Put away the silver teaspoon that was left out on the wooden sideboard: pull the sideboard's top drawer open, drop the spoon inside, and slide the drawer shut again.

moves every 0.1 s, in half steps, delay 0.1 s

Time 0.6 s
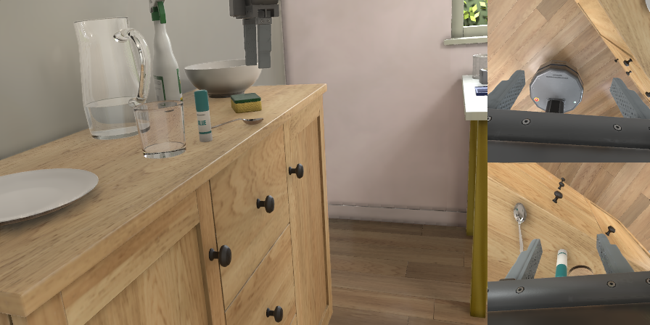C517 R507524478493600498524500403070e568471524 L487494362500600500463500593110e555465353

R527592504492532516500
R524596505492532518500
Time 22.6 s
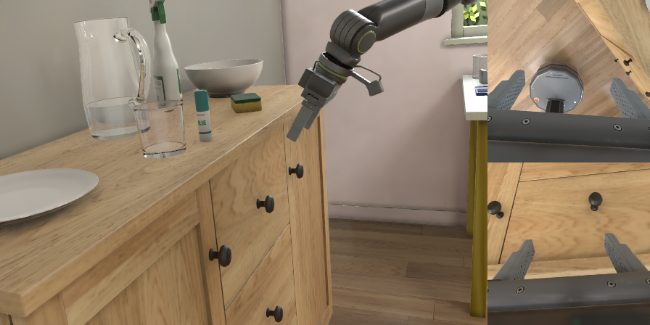C517 R524558495451585520462500407090e615490513 L487494363500600500463500593110e555465352

hold
hold
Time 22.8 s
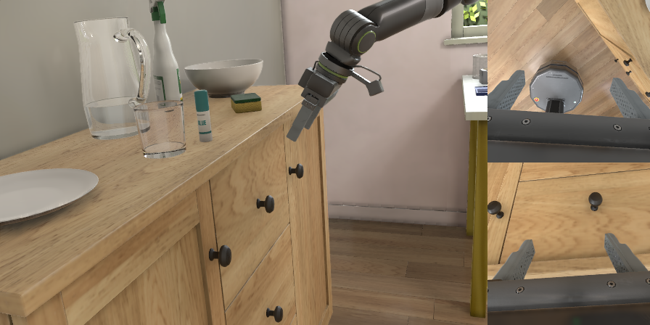C517 R524558495451585520462500407090e615490513 L487494363500600500463500593110e555465352

done
